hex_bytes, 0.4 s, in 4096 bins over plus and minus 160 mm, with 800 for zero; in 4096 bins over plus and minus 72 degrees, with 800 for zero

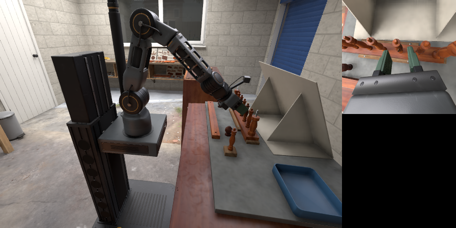R 312 289 642, 78 63 6, 9 0 -100, 40. Base. Camera 398, 0 44 90, 100 0 0

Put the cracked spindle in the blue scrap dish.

81F7F99A0802800802B4D800800800
